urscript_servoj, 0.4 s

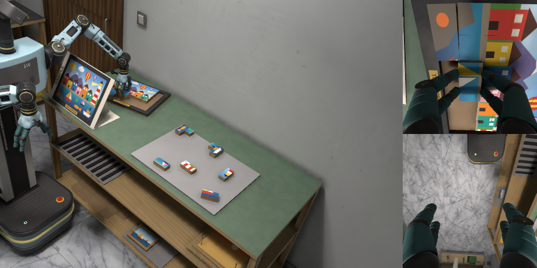R joints 113 48 -97 101 -73 97 144, 461 -191 290, 0 0 -100, 0 100 0, 112, tips 19 -66 131, 19 66 131, -19 66 131, -19 -66 131. L joints 59 122 -98 100 -78 54 73, 175 622 50, 0 0 -100, -19 98 0, 35, tips 18 26 130, 19 -25 131, -19 -25 131, -19 26 131. Torso joints 701. Base. Camera 1572 -872 1301, -38 71 -59, 82 56 15
servoj([1.9788, 0.8301, -1.6995, 1.7685, -1.2670, 1.6877, 2.5096]) # right
rq_move(0) # right
set_thumb([0.019, -0.066, 0.131]) # right
set_index([0.019, 0.066, 0.131]) # right
set_middle([-0.019, 0.066, 0.131]) # right
set_ring([-0.019, -0.066, 0.131]) # right
servoj([1.0342, 2.1222, -1.7158, 1.7395, -1.3539, 0.9379, 1.2817]) # left
rq_move(176) # left
set_thumb([0.018, 0.026, 0.130]) # left
set_index([0.019, -0.025, 0.131]) # left
set_middle([-0.019, -0.025, 0.131]) # left
set_ring([-0.019, 0.026, 0.131]) # left
set_torso([0.701])
set_base([0.000, 0.000, 0.0000])

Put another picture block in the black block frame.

servoj([1.0337, 2.1232, -1.7164, 1.7382, -1.3530, 0.9372, 1.2800]) # left
rq_move(168) # left
set_thumb([0.018, 0.028, 0.131]) # left
set_index([0.019, -0.027, 0.131]) # left
set_middle([-0.019, -0.028, 0.131]) # left
set_ring([-0.019, 0.028, 0.131]) # left
